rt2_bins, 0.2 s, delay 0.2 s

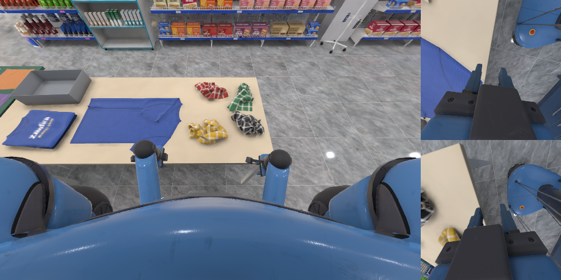R 304 -253 102, 14 0 -99, -99 0 -14, 41. L 343 248 102, 14 0 -99, -99 0 -14, 40. Base. Head 0 62. Camera 94 0 810, 47 0 -88, 0 -100 0

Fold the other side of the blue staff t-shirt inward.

0 128 128 128 128 128 128 145 128 128 128 128 128 128 147 137 177 128 128 128
